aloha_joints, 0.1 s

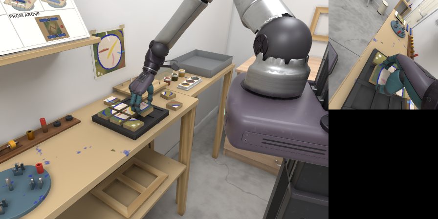R joints 57 62 29 93 10 38 -119, 473 -181 935, 3 -8 -100, 36 93 -7, 51, tips 14 14 124, 23 79 125, 6 80 125, -10 43 56, -22 42 51. Torso joints 847. Base. Camera 153 585 1385, 25 -84 -49, -95 -30 2
[0.999, 1.080, 0.512, 1.623, 0.178, 0.666, -2.079, 0.53, 0.014, 0.014, 0.124, 0.023, 0.079, 0.125, 0.006, 0.080, 0.125, -0.010, 0.043, 0.056, -0.022, 0.042, 0.051, 0.847, 0.000, 0.000, 0.000]

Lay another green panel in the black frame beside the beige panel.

[1.001, 1.091, 0.505, 1.602, 0.141, 0.716, -2.119, 0.38, 0.015, 0.032, 0.121, 0.023, 0.070, 0.124, 0.006, 0.071, 0.123, -0.010, 0.042, 0.056, -0.021, 0.041, 0.051, 0.847, 0.000, 0.000, 0.000]
